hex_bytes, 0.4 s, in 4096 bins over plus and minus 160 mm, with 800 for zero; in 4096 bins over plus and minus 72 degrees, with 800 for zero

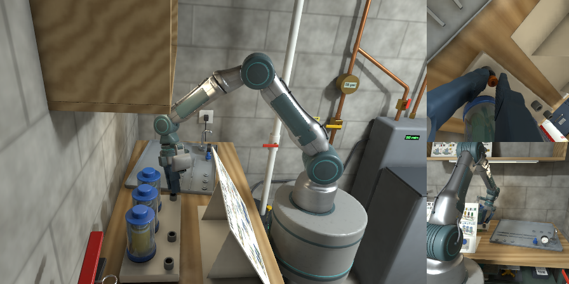R -99 638 919, 18 94 -29, 48 -34 -81, 17. Base. Camera 720, 3 42 91, 100 -7 0

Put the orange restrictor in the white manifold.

7DF7C386C7FF7F47FCD5B800800800
